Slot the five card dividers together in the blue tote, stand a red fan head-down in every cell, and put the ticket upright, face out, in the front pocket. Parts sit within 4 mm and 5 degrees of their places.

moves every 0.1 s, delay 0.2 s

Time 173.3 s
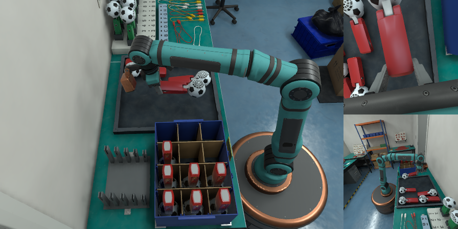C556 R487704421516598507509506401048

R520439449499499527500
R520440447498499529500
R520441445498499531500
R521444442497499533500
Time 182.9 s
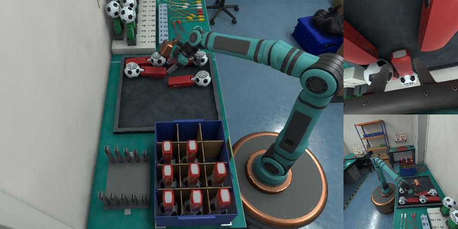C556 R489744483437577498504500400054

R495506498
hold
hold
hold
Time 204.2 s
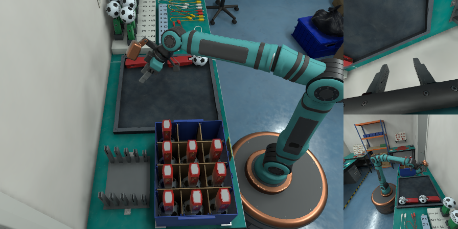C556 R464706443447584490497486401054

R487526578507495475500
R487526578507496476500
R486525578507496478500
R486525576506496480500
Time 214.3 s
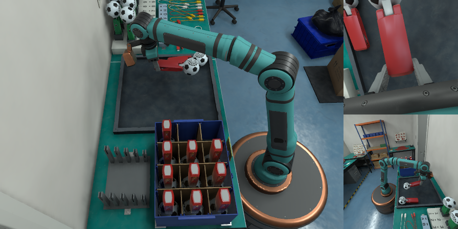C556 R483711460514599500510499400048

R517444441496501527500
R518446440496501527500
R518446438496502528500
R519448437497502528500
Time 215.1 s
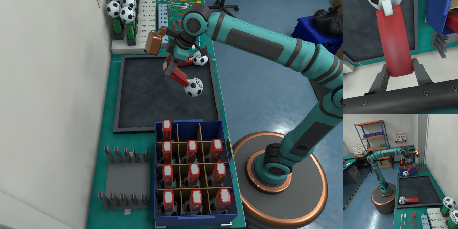C556 R496672415445583494507497400048

R525462434498501526500
R526469436499501526500
R526477438499502524500
R524487444500501522500
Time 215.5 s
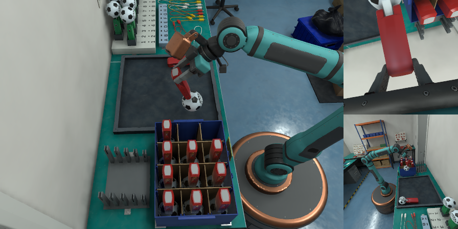C556 R504660395424564493506497400048

R522496450501501519500
R518505460501501516500
R515508468501501513500
R509507480501500508500
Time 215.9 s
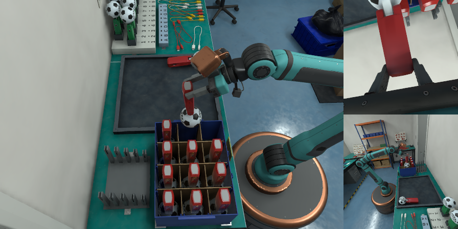C556 R513658375409542496504499400048

hold
hold
hold
hold
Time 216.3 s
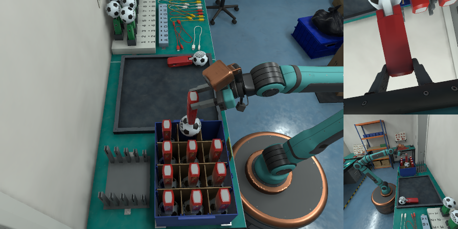C556 R514659372407537496504500400048

hold
hold
R501499500
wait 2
R501509500
R501521500501501501500
R501538500
R502550500
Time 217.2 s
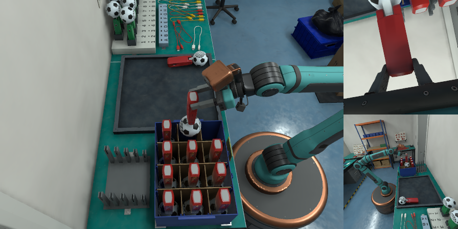C556 R514662372407537496504501400048

R502560500
R502563500
R501561500
R501556500
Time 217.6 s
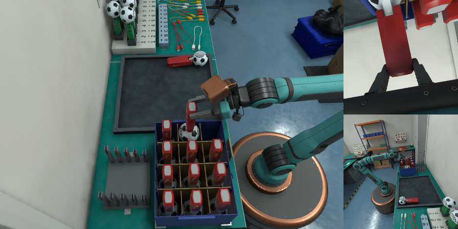C556 R514679372407536497504501400048

R501544500
R501531500
R501516500
hold
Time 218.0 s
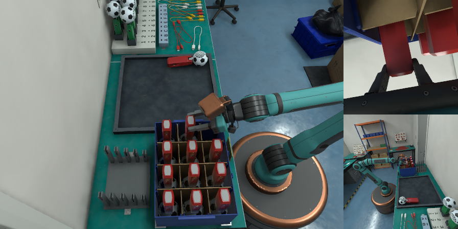C556 R514698372407536497504501400048

R501501500
hold
hold
R500499500500500500500
hold
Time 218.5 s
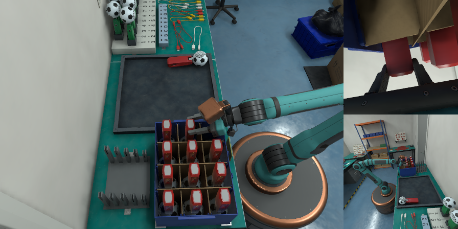C556 R514701372407537497504501400048

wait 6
R501499500500500500514
hold
hold
hold
R500499500
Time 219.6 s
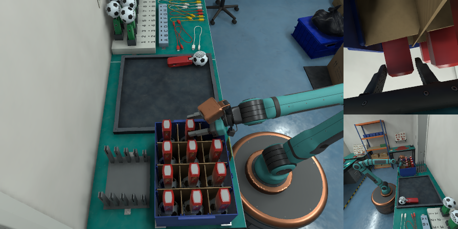C556 R514701372407537497504501400062

R494490501496501500500
R485475502489502500500
R476467510485503497500
R472469523485503494500
R472478536488504491492
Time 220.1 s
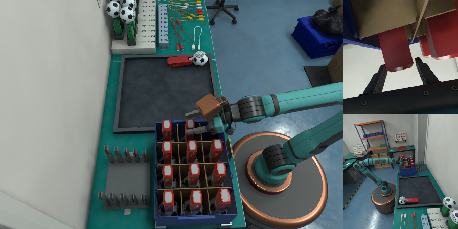C556 R510694373407537495502491400062

R476491549490503488500
R480503558492502485500
R483515567494500480500
R486522572496498475500
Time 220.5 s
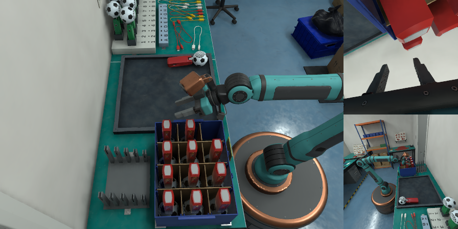C556 R500690391415551492495477403054

R488528576498497470500
R490530578500495467500
R492531579502494465500
R494531579503493464500
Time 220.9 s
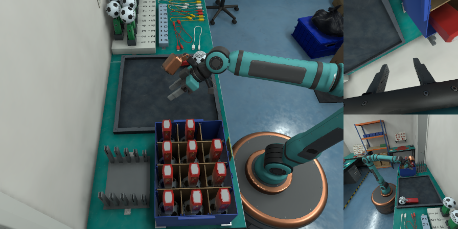C556 R495699413434574487492476403054

R495531579504493463500
R495530579505493462500
R495529579506492462500
R496527579506492462500
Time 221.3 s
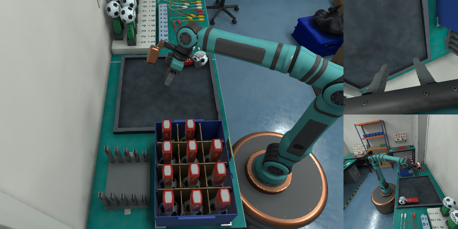C556 R492711445479597486493485401054

R496526579507492464500
R495525579507493466500
R493525579507493469500
R493525579506493472500
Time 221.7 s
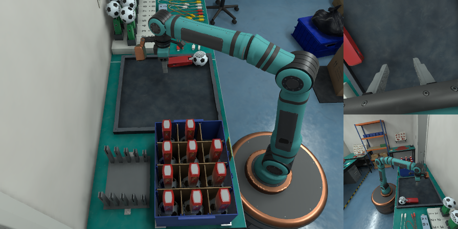C556 R490720473521598493498493400054

R493522572506494477500
R494518561505495481500
R496511540504497487500
R498505520
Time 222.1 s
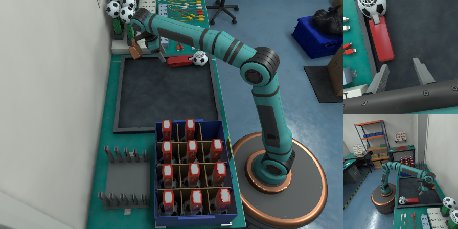C556 R487728495544590499503498400054

hold
hold
hold
hold
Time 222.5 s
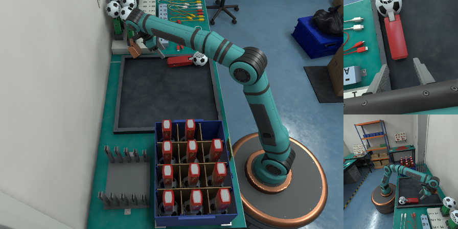C556 R487729501550587502504500400054

hold
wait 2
R501497498
hold
hold
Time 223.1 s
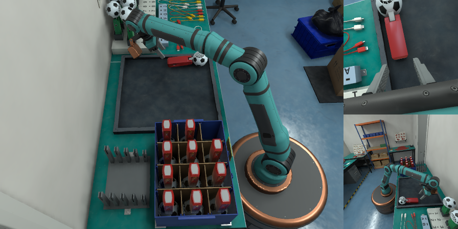C556 R487729501550587502505500400054

hold
R506509501501500500500
R512520502502500500500
R520535503
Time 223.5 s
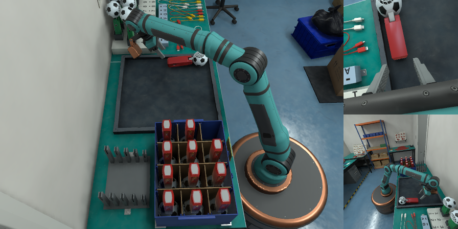C556 R487731501550587503505500400054

R524542502
R523540501
R518531501501500501500
R511517500
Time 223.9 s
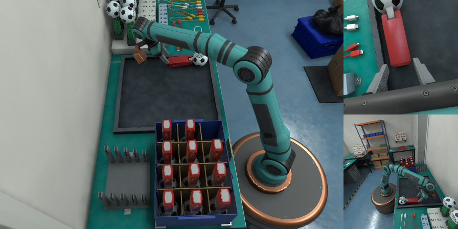C556 R495745502550586504504502400054

hold
R502500499
hold
R501499499500500500460
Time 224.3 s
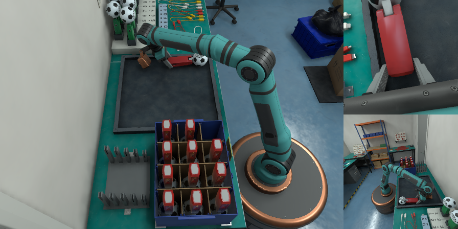C556 R497748502549587504504502400054

R501499499500500500460
R501499499500500500460
hold
R501498499500500500460
R500498499500500500490
R500498499500500500490
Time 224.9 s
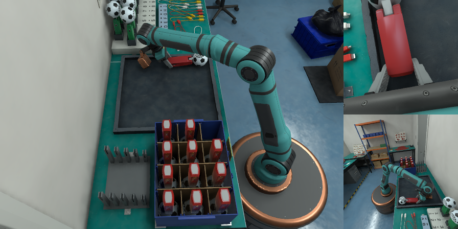C556 R497748502550587504504502400048

R501498499500500500490
R501498499
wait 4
R497483497501499502500
R494468493501498505500
R495451482501497509500
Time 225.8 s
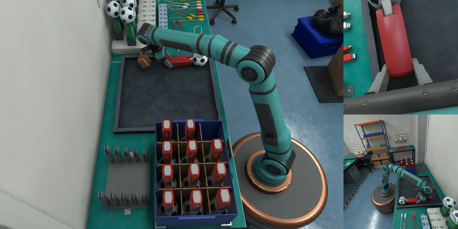C556 R496748502549587504505502400048

R501444470501497512500
R507441458501497515500
R512440450501498518500
R514442445500498521500
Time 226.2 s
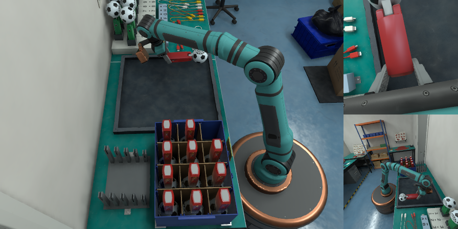C556 R496730493537593507508504400048

R516444442499498523500
R517447440499498524500
R518448439499499525500
R519449438499499527500
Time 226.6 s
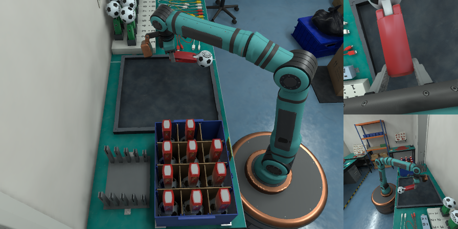C556 R501711474510599507509506401048

R519449438498499528500
R520450437498499529500
R520450436498499529500
R521451435498499529500
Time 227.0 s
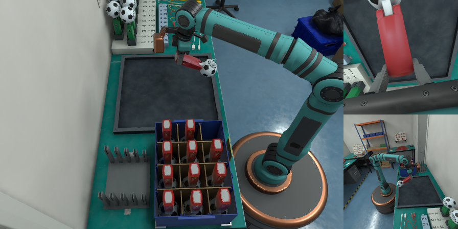C556 R508691449472596505508507401048

R522451434498499529500
R522453434498499528500
R523454433498499528500
R524457432497499527500
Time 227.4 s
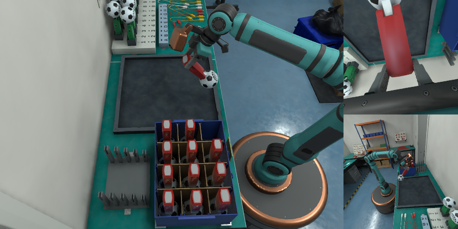C556 R516674426441581502506507400048

R526460431497499526500
R526466432497499523500
R525472434497500520500
R523480440497499517500
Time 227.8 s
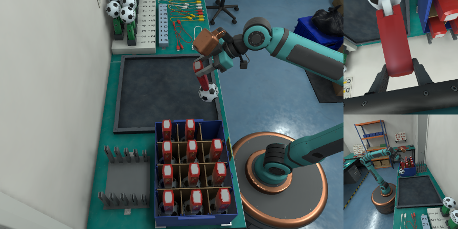C556 R523662405421562500505506400048

R520488447497499514500
R518493452497499512500
R516499455497499510500
R516505457497499509500
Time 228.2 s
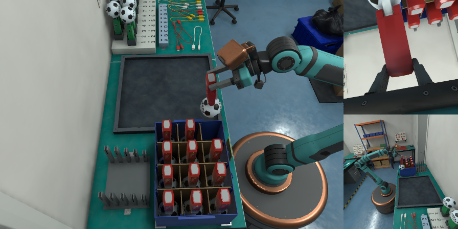C556 R531657386411546498504503400048

R513508464497499507500
R508506477
hold
hold
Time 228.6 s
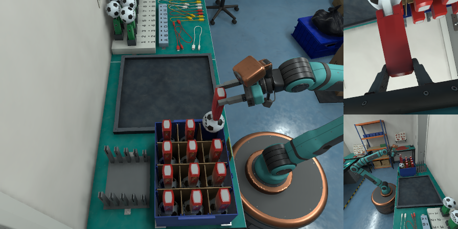C556 R537659373407537496504500400048

hold
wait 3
R500500500
R499501501
hold
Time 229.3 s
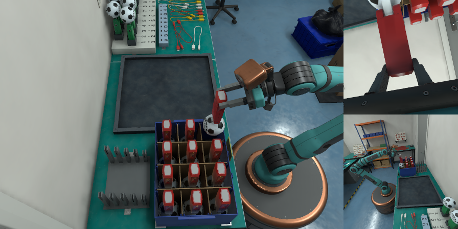C556 R536659373407537496504500400048

R499501500
hold
hold
hold
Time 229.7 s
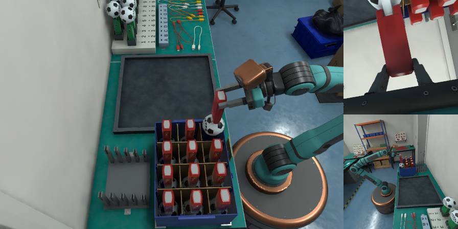C556 R536660373407537496504500400048

R501509500500501500500
R501521500501502500500
R501538500
R500550499
R500560500
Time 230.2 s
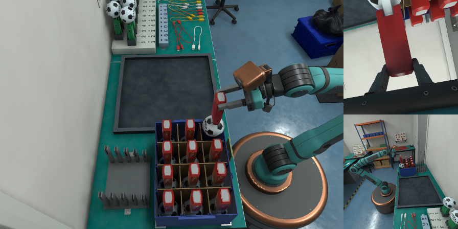C556 R536664373407537498503501400048

R500564500
R501562500
R501557500
R500544499
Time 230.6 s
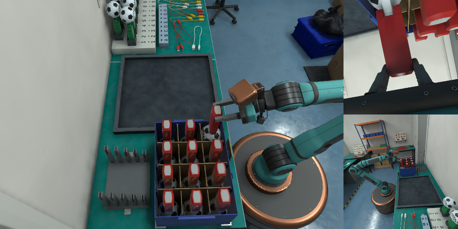C556 R536688373407537498503501400048

R500531499
R500516499
hold
R500502500
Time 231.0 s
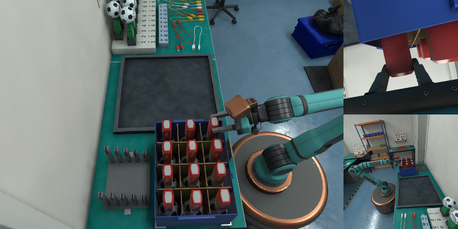C556 R536700373407537498503501400048

hold
hold
R500499500500500500500
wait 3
R499500500500500500514
hold
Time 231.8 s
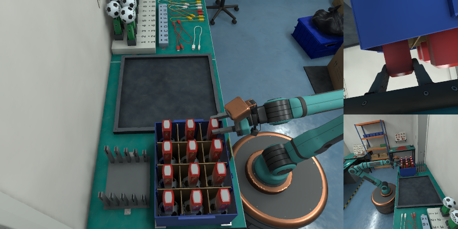C556 R536701373407537498503500400048

hold
hold
R507500500500500497500
R525503501500500492500
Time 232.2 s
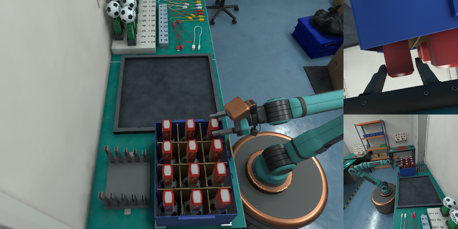C556 R536701373407537498503500400062

R542509501500500486500
R553519498500499482500
R551531494500499479540
R544545489500499477540
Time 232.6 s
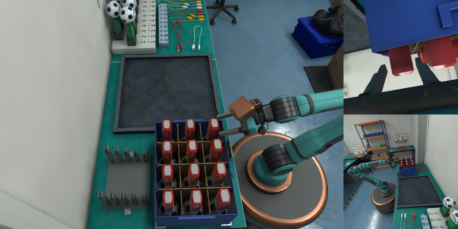C556 R548704373413549498503500400062

R534554487500499477533
R523557487501499479500
R514548489501499484500
R507530493
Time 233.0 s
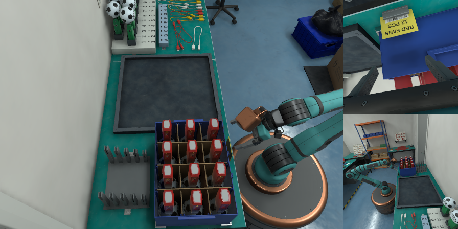C556 R562723369430571497504500400104

hold
hold
R500500499500500499500
hold
